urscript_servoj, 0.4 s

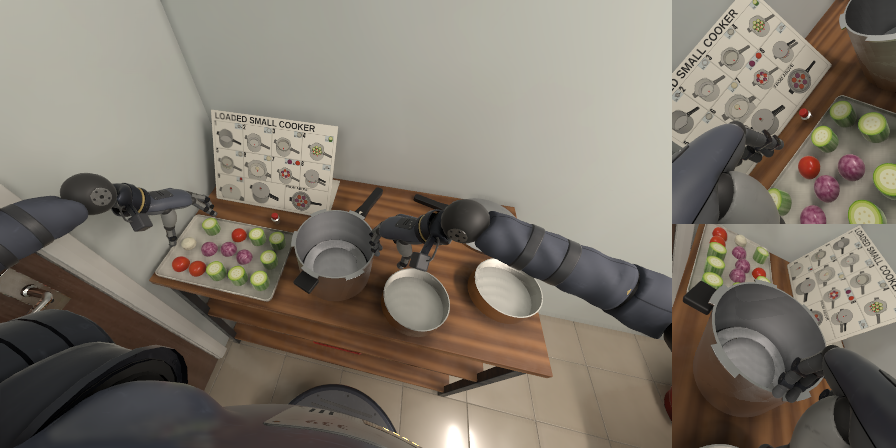R joints 62 35 -82 107 63 -52 8, 465 -12 182, -4 1 -100, 44 90 -1, 46, tips 15 11 125, 24 70 125, 6 75 125, -10 40 66, -21 39 59. L joints -46 73 32 108 -96 44 163, 413 470 192, 0 0 -100, -94 34 0, 96, tips 15 12 123, 21 -106 124, 4 -106 125, -13 -107 122, -28 -104 102. Torso joints 823. Base. Camera 122 20 727, 58 16 -80, 26 -96 0
servoj([1.0867, 0.6162, -1.4356, 1.8685, 1.1054, -0.9074, 0.1440]) # right
rq_move(132) # right
set_thumb([0.015, 0.011, 0.125]) # right
set_index([0.024, 0.070, 0.125]) # right
set_middle([0.006, 0.075, 0.125]) # right
set_ring([-0.010, 0.040, 0.066]) # right
set_little([-0.021, 0.039, 0.059]) # right
servoj([-0.8096, 1.2658, 0.5645, 1.8777, -1.6700, 0.7618, 2.8372]) # left
rq_move(0) # left
set_thumb([0.015, 0.012, 0.123]) # left
set_index([0.021, -0.106, 0.124]) # left
set_middle([0.004, -0.106, 0.125]) # left
set_ring([-0.013, -0.107, 0.122]) # left
set_little([-0.028, -0.104, 0.102]) # left
set_torso([0.823])
set_base([0.000, 0.000, 0.0000])

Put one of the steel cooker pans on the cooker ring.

servoj([1.0654, 0.8860, -1.4202, 1.8943, 1.4899, -0.8604, -0.4792]) # right
rq_move(190) # right
set_thumb([0.016, 0.029, 0.124]) # right
set_index([0.023, 0.064, 0.125]) # right
set_middle([0.006, 0.064, 0.124]) # right
servoj([-0.8095, 1.2658, 0.5643, 1.8769, -1.6699, 0.7617, 2.8363]) # left
set_base([0.000, 0.000, 0.0004])
